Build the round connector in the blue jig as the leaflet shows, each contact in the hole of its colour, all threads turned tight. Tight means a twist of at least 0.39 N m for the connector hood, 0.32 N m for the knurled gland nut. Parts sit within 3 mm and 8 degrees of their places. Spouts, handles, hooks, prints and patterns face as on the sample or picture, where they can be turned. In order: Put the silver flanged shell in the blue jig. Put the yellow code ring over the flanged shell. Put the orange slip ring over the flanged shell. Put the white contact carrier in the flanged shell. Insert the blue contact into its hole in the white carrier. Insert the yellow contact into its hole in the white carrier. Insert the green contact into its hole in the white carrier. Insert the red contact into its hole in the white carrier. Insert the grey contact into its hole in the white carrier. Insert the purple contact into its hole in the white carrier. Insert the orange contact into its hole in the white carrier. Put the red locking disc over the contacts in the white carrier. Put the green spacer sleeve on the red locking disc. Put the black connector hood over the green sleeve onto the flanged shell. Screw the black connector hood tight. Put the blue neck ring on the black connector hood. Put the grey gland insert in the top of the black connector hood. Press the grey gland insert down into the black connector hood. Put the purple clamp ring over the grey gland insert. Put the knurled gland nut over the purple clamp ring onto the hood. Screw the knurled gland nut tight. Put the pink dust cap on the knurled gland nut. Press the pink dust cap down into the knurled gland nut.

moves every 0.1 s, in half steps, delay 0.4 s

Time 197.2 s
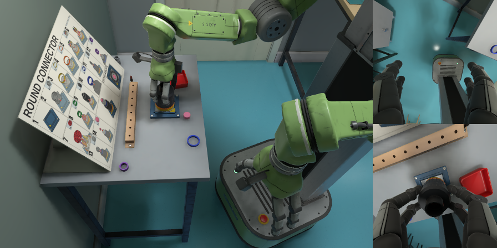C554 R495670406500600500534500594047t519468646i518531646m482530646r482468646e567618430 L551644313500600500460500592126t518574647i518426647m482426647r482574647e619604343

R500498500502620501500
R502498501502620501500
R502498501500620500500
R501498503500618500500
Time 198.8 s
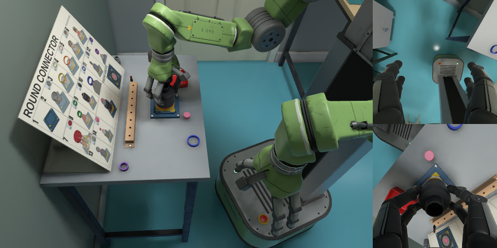C554 R495670406500600500430500429047t519469646i518531646m482530646r482469646e566627429 L551644313500600500460500592126t518574647i518426647m482426647r482574647e619604343

R502498501500592500500
R502498501500564500500m500480495r500517496
R502498501500536500500
hold
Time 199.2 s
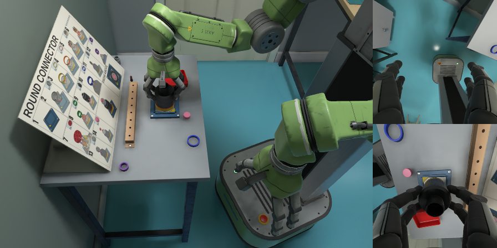C554 R495671406500600500400500508047t518469646i518531646m482531646r482469646e566628429 L551644313500600500460500592126t518574647i518426647m482426647r482574647e619604343

hold
R501498503500500500500t500511498i500485497m500485497r500514497
R501496503500492500500t500504499i500495499m500495499r500505499
Rt500499500i500501500m500501500r500499500
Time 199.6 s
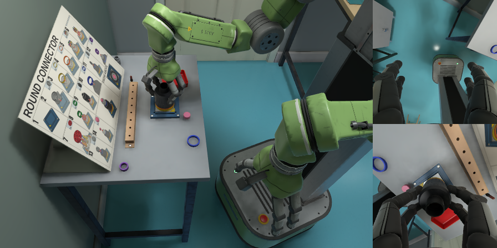C554 R495671406500600500415500552046t519469646i518531646m482531646r482470646e565628429 L551644313500600500460500592126t518574647i518426647m482426647r482574647e619604343

R502496501t500498500i500501500m500501500r500499500
R502494501t500498500i500502500m500502500r500499500
R502490501500498500500t500498500i500502500m500502500r500498500
R502476501500484500500t500495500i500505500m500506500r500494500
